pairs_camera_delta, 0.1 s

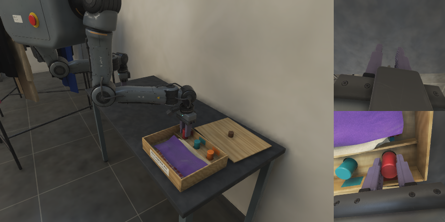R 92 107 1023, 0 87 49, -55 -41 73, 29. L -288 -151 1375, -2 85 53, 31 51 -80, 28. Base. Camera 1402, 1 -88 -48

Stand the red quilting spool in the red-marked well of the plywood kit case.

R: position x=+0 y=+6 z=+3 rotation rx=+0.0 ry=+0.0 rz=+0.0 grip=-5 | L: position x=+0 y=+0 z=+0 | base forward=+0 left=+0 turn_left=+0.0
